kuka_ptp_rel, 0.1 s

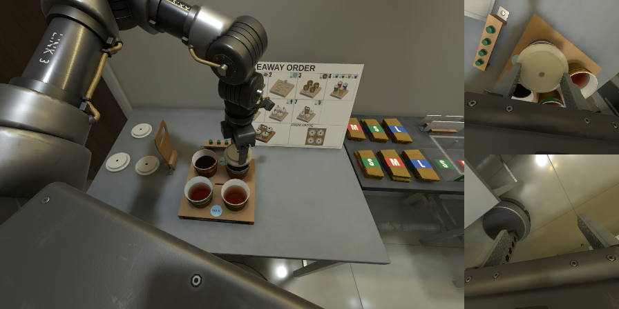R joints -1 131 -4 125 -60 30 132, 339 -506 1060, 0 0 -100, 0 -100 0, 110. L joints 113 21 -111 121 -69 12 -42, 442 146 949, 0 0 -100, -77 -64 0, 64. Torso joints 691. Base. Head 23 53. Camera 119 29 1379, 56 24 -80, 39 -92 0

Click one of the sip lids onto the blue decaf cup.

R: PTP_REL {A1 -0.14, A2 0.03, A3 0.10, A4 -0.04, A5 0.04, A6 0.00, A7 0.05}
L: PTP_REL {A1 -1.24, A2 -0.12, A3 -0.52, A4 -0.33, A5 0.26, A6 -1.33, A7 -0.32}
L: GRIP(60.3)
